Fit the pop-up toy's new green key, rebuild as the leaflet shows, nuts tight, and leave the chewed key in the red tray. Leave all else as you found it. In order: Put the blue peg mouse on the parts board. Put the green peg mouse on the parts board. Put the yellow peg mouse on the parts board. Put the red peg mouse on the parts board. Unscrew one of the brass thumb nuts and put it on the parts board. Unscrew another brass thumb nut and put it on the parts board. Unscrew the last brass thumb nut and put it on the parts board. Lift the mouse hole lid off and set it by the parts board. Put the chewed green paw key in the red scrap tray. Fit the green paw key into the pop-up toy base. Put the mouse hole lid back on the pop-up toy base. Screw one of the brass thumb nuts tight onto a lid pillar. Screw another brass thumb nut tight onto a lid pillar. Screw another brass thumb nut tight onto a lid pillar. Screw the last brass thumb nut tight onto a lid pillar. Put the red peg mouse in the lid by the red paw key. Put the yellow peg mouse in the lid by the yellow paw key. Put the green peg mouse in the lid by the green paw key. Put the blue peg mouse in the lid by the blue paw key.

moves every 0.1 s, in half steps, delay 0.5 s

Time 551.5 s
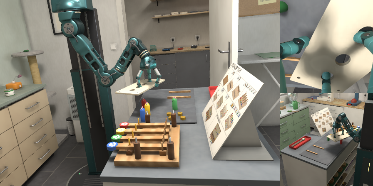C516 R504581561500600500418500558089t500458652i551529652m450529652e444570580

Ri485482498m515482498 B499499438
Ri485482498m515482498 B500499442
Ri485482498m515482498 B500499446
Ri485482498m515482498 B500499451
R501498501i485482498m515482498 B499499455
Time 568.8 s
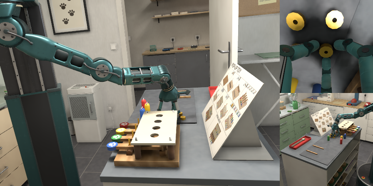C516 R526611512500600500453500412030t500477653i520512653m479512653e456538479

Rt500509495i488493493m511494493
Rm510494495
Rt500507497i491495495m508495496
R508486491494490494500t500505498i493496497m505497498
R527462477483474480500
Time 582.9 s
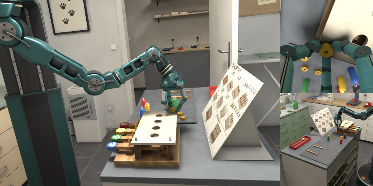C516 R526589483500600500403500524023t500479653i517510653m484509653e448551474

R499500498501564502500
R499500498501604502500
R499500498500620500500
R500498500498614501500t500506497i490494495m509495495
R498498499498598501500t500507497i489494494m510494494
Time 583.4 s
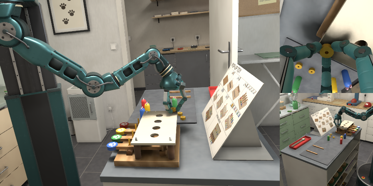C516 R526589483500600500401500516020t500481652i517510652m485509652e447552473

R498498501498582501500t500508497i488493494m511494494
R498498501500570500500t500505498i491495496m508495496
R498498499500544500500t500502499i497498499m503498499
R498498499500514500500t500499500i501500500m499500500
R498498501500474500500t500498500i501501500m499501500
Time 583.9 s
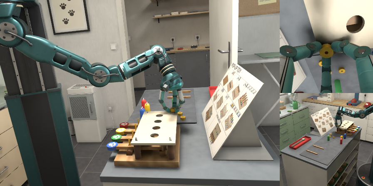C516 R527589483500600501445499584020t500481652i516509652m485509652e454541479

R498500501500444500500t500498500i502501500m499501500
R498500501500430500500t500497500i502501500m498501500
R500500500500416500500t500497500i503502500m498501500
R500500500500396500500t500499501i501500500
R499502498500382500500t500504501i496497500m503498500
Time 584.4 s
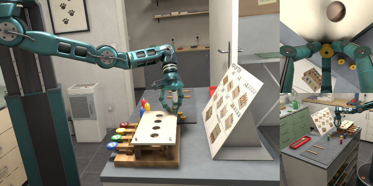C516 R527589483500600500492500600022t500481652i517510652m484509652e462526482

R499500498500378500500
R499498496501408498500t500505500
R499498498501458498500t500503498i496498498m503498498
R500500500500520500500t500506497i492495495m507496496
R501502502501576502500t500506496m509495495
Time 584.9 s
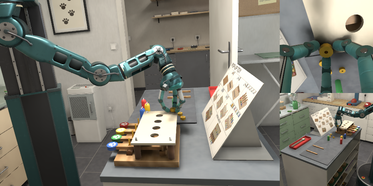C516 R526589483499600500431499572028t500477652i520511652m481511652e452544478

R501500502500610500500
R501498502500622500500t500506497i492495496m509495496
R501498502498612499500t500507497i491495495m510494495
R500498500498594499500t500508497i489494495m511494495
R501498502498580501500
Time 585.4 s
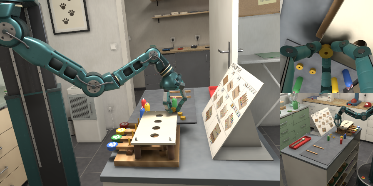C516 R526589483500600500402500519022t500480653i516509653m483510652e448551474

R500498500500566500500t500505498i494497497m507496497
R500498500500538500500t500501500i499499500m501499500
R500498500500504500500t500499500i501500500m499500500
R500498500498466501500t500498500i501501500m499501500
R500500500498440501500t500498499i502501499m498501499
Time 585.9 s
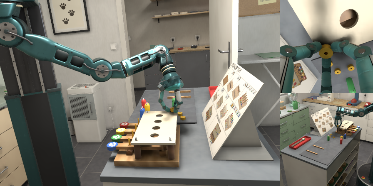C516 R526589483500600500463500593020t500481652i516509652m485509652e456537481

R500500500500430500500t500498499i502501499m497501499
R499500498500412500500i502501500m498501500
R498500499500394500500t500500501i500500501m500500501
R498502499500382500500t500503501i498499501m502499501
R499500498500380500500i497498501m503498501
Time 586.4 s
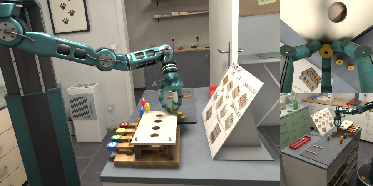C516 R526589483500600500482500598024t500479652i518510652m483510652e460531482

R501500498499418498500t500505500i496498500m503498500
R499500498501468498500t500502499i497498499m503499499
R498500501502534501500t500505498i493496496m507496496
R500502500501586502500t500508496i489493494m512493494
R500500500500614500500t500509496i489494494m512493494
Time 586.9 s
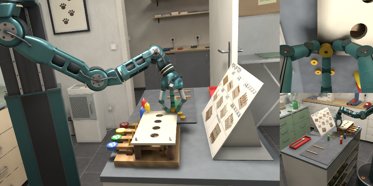C516 R526589483499600500414499551026t500478652i519511652m482510652e450548476

R500500500500620500500
R500498500498606501500
R500498500498588501500
R500498500498576501500m510494494
R499498498500558500500t500505498i494497497m506496497
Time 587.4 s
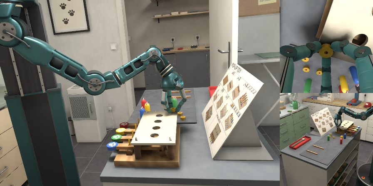C516 R526589483499600501410499544020t500481652i516509652m484509652e449549475

R498498499500532500500t500501500i499500500m501500500
R500498500500498500500t500499500i501500500m499500500
R498498501500462500500t500498500i501501500m499501500
R498500499500438500500t500498500i501501500m498501500
R498500499500428500500t500497500i502501500m498501500
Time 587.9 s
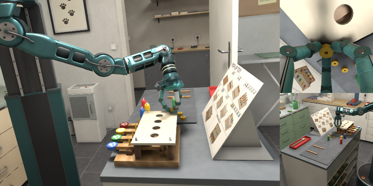C516 R527589483500600500479500598020t500481652i516509652m485509652e459531482

R500500500500410500500m498501500
R500502500500390500500t500502500i499499500m502499500
R499502498500380500500t500505500i496498500m504498500
R499500498500384500500
R499498498501424498500t500501500i499499500m501499500
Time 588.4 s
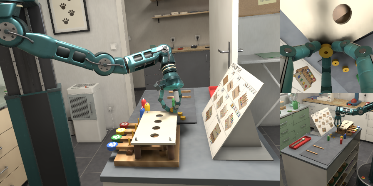C516 R526589483500600500469500595024t500479652i518510652m483510652e458535481

R500500500501476498500t500504498i495497497m505497497
R500500500500538500500t500507496i490494494m510494494
R501500502501590502500t500506497i492496496m509495495
R501500502500616500500
R501498502500620500500t500506497i491495495m509495495
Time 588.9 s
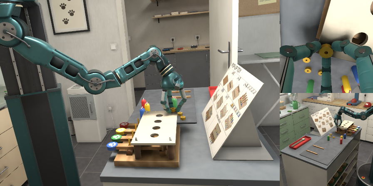C516 R526589483499600500405499530023t500480653i517510653m484509653e448550474

R500498500498606501500t500507497i490494495m510494495
R500498500498586501500t500508497
R501498502498576501500
R500498500498558501500t500504499i495497498m506497498
R500498500498530501500t500500499i499500500m499500500
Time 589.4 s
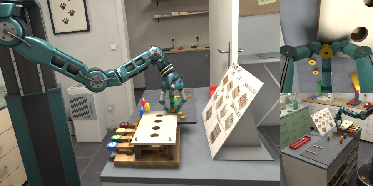C516 R526589483500600501423499564020t500481652i516509652m485509652e451547477

R500498500500494500500t500499500i501500500
R500498500500458500500t500498500i501501500m499501500
R500500500500438500500t500498500i502501500m498501500
R498500501500428500500t500498500m498501500
R498502499500408500500m498501500
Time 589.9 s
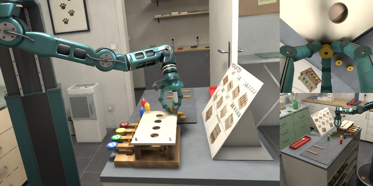C516 R526589483500600500489500599020t500481652i516509652m484509652e461527482

R498502499500390500500t500502500i498499500m502499500
R499500498500380500500t500504500i496498500m503498500
R499498498500386500500
R501500498501428498500t500501499i498499499m501499499
R501500498501482498500t500504498i494496497m506497497
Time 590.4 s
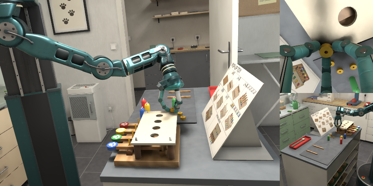C516 R527589483500600500455500589026t500478652i519511652m482510652e456538480

R499500498500544500500t500507497i489494494m511494494
R500500500501594502500t500507497i489493494
R500500500500618500500t500507497
R500500500498620501500
R500498500498602501500
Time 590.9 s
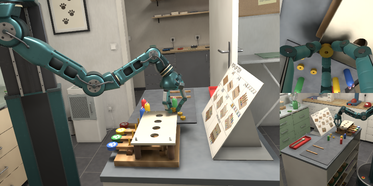C516 R526589483500600500402500519023t500480652i517510653m483510652e447551473

R500498500498582501500
R500500500500574500500i491495495
R500498500500554500500t500503499i496497498m505497498
R499498498500526500500t500499500i499500500m499500500
R500500500500490500500i501500500
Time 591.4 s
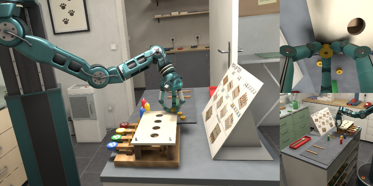C516 R526589483500600501441499581020t500481651i516509652m484509651e453543479

R500500500500456500500t500498500i501501500m499501500
R498500499500436500500t500498500i502501500m498501500
R498500499500426500500t500498500
R500500500500406500500
R500500500500388500500t500502501i498499500m502499501
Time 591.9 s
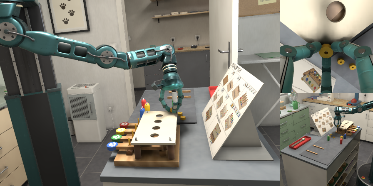C516 R526589483500600500492500600021t500481651i516509652m484509652e462526482

R498500499500380500500t500503501i496498500m503498501
R499500498499390498500t500504500
R501500498501432498500t500501499i499499499m501499499
R502500499502474499500t500504498i495497497m505497497
R500500500t500507497i491495495m510494494
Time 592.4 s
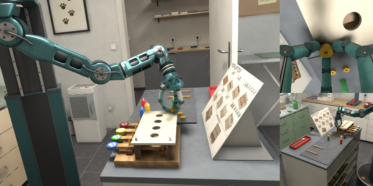C516 R526589483500600500438499579027t500477652i519511652m482511652e453543479

Rt500504498i494497497m507496496
R498500501500512500500t500505498i492496496m508495496
R498498499500554500500
R498498501500598500500
R498498501500620500500
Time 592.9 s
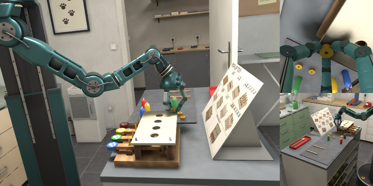C516 R526589483500600500401500516022t500480652i517510652m483510652e447552473

R498498501498618501500t500506498i491495496m509495496
R498498501498602501500t500508497i490494495m510494495
R498498501498586501500i489494495m511494495
R498498501501574502500t500507497i491495495m509495495
R498498501501550502500t500503499i496498498m504498498
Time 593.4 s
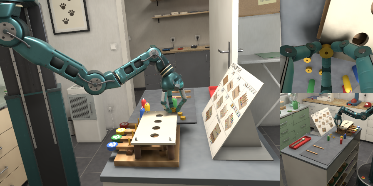C516 R526589483500600501413500550020t500481652i516509651m484509652e449549476

Rt500499500i501500500m499500500
R498498501500482500500t500498500
R498498501500448500500t500498500i502501500m499501500
R498500501500430500500t500498500i502501500m498501500
R500500500500418500500t500498500i503501500m498501500
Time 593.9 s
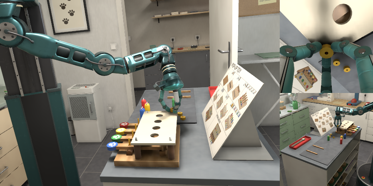C516 R526589483500600500483500599020t500481652i516509651m485509652e460530482

R499500498500400500500t500498500
R499500498500386500500t500504500i497498500m503498500
R498500499499380498500t500504500i497498500
R499500498499400498500i497498500
R499500498501448498500t500499500i499500500m500500501
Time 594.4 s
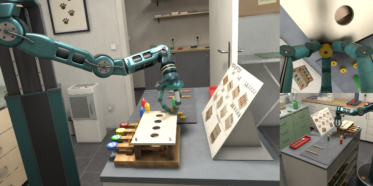C516 R526589483500600500463499593025t500478652i518510652m483510652e457537481

R499500498502506499500t500504498i496498498m504498498
R500502500501566502500t500507497i491495496m509495495
R501502502501606502500t500508497i491495495m511494494
R501500502500620500500i493496497m508495496
R500498500498614499500i493496497m509495496
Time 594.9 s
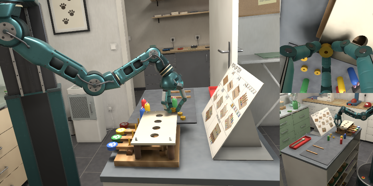C516 R526589483500600499403500524023t500480652i517510652m484509652e448551474

R502498499498596501500t500509496i492495496m510494495
R502498499498582501500i491495495
R499498498498568501500t500506498i493496497m507496497
R499498498498542501500t500502499i498499499m502499499
R499498498500510500500t500499500i501500500m499500500
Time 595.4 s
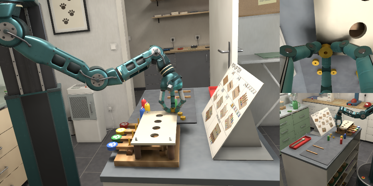C516 R526589483500600501431499572020t500480652i516509651m485509652e452545478

R499500498500472500500t500498500i501501500m499501500
R499500498500442500500t500498500i502501500m498501500
R499500498500428500500t500497500i502501500m498501500
R500500500500412500500m498501500
R498502501500394500500t500500501i501500501m501500500
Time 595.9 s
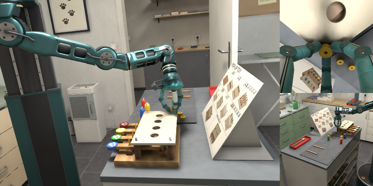C516 R526589483500600500492500600020t500480652i516509651m485509652e462526482

R498500499500382500500t500504500i497499501m503498500
R498500499500380500500
R501498498500414500500t500505500i496498500
R500500500502462499500t500503499i497498498m503498498
R500500500502526499500t500506497i493496495m509495495
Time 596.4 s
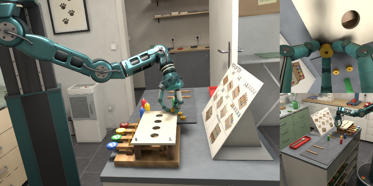C516 R526589483500600500445500583027t500477652i519511652m482510652e454541480

R498502501500582500500t500508495i488493493m513492492
R498500501500612500500t500508496i489494494m512493493
R498500501500622500500m511494494
R500498500498610501500m511494495
R498498501498590501500i490495495
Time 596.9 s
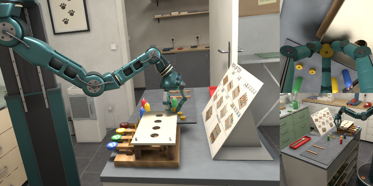C516 R526589483500600500402500517022t500480653i517510653m483510653e448551473

R498498501498576501500
R498498501500562500500t500504498i494497497m507496497
R498498499500534500500t500501500i499499500m501499500
R498498501501500502500t500499500i501500500m499500500
R498498501501466502500t500498500i501501500m499501500
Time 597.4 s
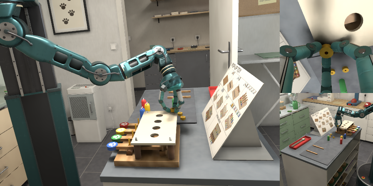C516 R527590483500600501452499588020t500481651i516509651m485509651e455540480

R498500501500440500500i502501499m499501499
R498500499499428498500t500498500i502501500m498501500
R499500498500412500500m499501499
R500500500500394500500t500500501i501501502m500500501
R499500498500382500500t500503501i498499501m503498501
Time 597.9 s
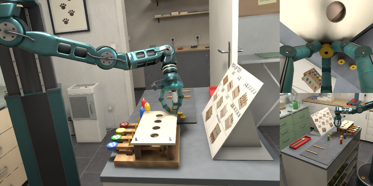C516 R526589483500600500490500600022t500480652i517510652m484509652e461527482

R499500498499382498500t500504501i497498501
R501500498499418498500t500503500i498499500m501499500
Rt500504498i495497498m505497498
R500500500502532501500t500507496i490494495m509495495
R498500501502586501500t500508496i489494494m511493494
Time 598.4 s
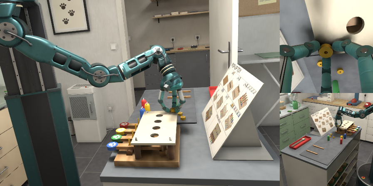C516 R526589483499600500427499568027t500477652i519511652m482510652e451545478

R499500502500616500500t500506497i491495495m509495495
R501500502498622499500t500507497i491495495m510494495
R500498500498608499500t500508497i489494495m511494495
R500498500498588501500i489494494m511493494
R500498500499576502500
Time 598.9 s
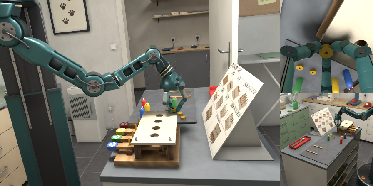C516 R526589483500600500404500526021t500481652i517510652m484509653e448551474

R500498500500560500500t500505498i494497497m506496497
R500498500500532500500t500501500i499500500m501500500
R500498500500498500500t500499500i501500500m499501500
R500498500500462500500t500498500i501501500m498501500
R498500501500438500500t500498499i501501499
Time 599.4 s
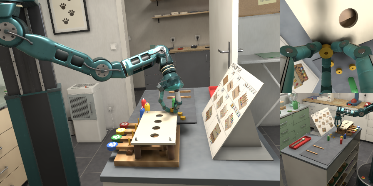C516 R526590483500600500466500594020t500481652i516509652m485509652e457536481

R498500501500428500500t500498500i502501500m498501500
R498502501500410500500t500497500m497501500
R499502498500392500500t500501500i499500500m502499500
R499500496500380500500t500504500i497498500m504498500
R499500498500384500500
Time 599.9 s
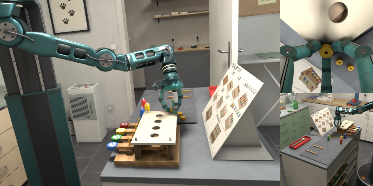C516 R526589483500600500481500598024t500479653i518510652m483510652e460531482

R499500498499424498500t500499500i497498500
R499500498499474498500t500502499i497499499m504498498
R499500498500538500500t500506497i493496496m508495495
R500502500502590501500t500509497i490494495m512493494
R500500500500616500500t500507497i492496496m510494495
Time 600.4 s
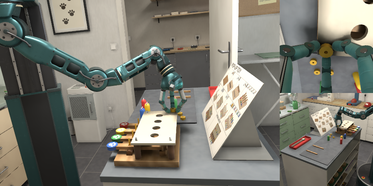C516 R526589483499600500413499549025t500478652i518510652m483510652e449549476

R500500500500620500500t500507497i492495496m511494495
R500500500498606501500t500508496i491495495m512493494
R500498500498584501500
R500500500500574500500
R499500498500558500500t500504498i495497498m506497497
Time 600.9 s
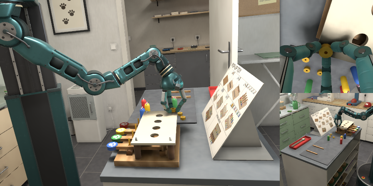C516 R526590483500600501412499547020t500480652i516509651m484509652e449549476

R499498498500530500500t500501500i500500501m499500500
R499498498500492500500t500499500i501500500
R498500499500458500500t500498500i501501500m499501500
R498500499500436500500t500498500i502501499m498501500
R498500501500426500500t500497500m498501500
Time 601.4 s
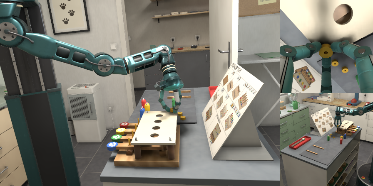C516 R526590483500600500480500598020t500481651i515509651m485509652e459531482

R500500500500408500500t500499500i502501500m498501500
R500502500500390500500t500501501i499500501m502499500
R499500498500380500500t500503501i498499501m504498500
R499500498499388498500t500504501
R501500498499426498500m501500500
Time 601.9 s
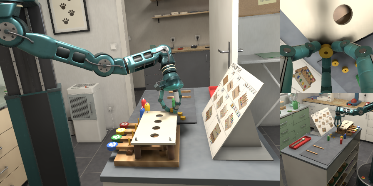C516 R526590483500600500474500597024t500479652i517510652m483510652e457536481

Rt500503498i496497498m504498498
Rt500506496i491495495m509495495
R498500501
hold
R498498499502508499500i493496497
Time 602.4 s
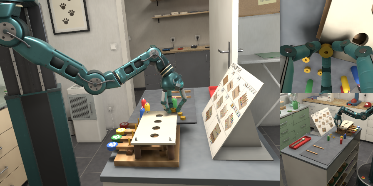C516 R526589483500600500404500529023t500479653i518510653m484509653e448551474

R498498499500548500500
R498498501501594502500i492496497m509495496
R498498501501618502500t500506497i492496496m510495495
R498498501498620501500t500507497i491495495m511494494
R498498501498606499500t500508497i490495495
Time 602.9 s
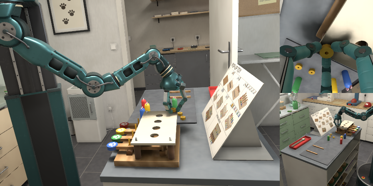C516 R526590483500600500401500517020t500481651i516509651m484509652e447552473

R498498501498590499500
R498498501498578501500t500506497i491495496m509495495
R498496501499552502500t500503499i496498498m504498498
Rt500499500i501500500m499500500
R498498501500480500500t500499500
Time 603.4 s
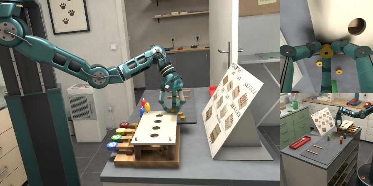C516 R526590483500600501440499580020t500481651i516509651m485509652e453543479

R498498501502446499500t500498500i502501500m499501500
R498498499500430500500t500498500i502501500m498501500
R498500499500416500500
R500502500500396500500
R499502498500382500500t500504501i497498501m503498501
